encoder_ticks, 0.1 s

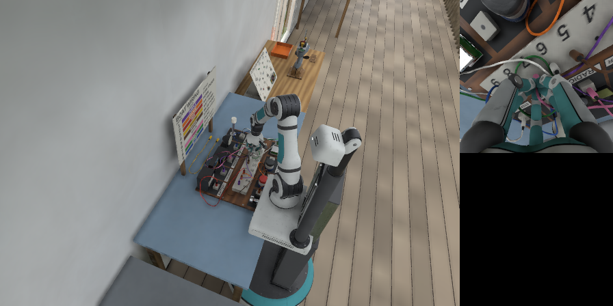R joints 54 23 122 1 35 -55, 323 -352 881, 0 0 -100, 100 1 0, 1, tips 0 -8 144, 8 -3 145, 5 7 145, -5 7 145, -9 -3 145. Torso joints 663. Base. Camera 70 810 2196, 21 -62 -76, -93 -37 4
2657,2310,3433,2055,2450,1427,1,0,-8,144,8,-3,145,5,7,145,-5,7,145,-9,-3,145,663,0,0,2048

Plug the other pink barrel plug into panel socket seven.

2655,2319,3433,2050,2439,1435,36,0,18,122,-29,9,107,-18,-24,107,18,-24,107,27,9,107,663,0,0,2048
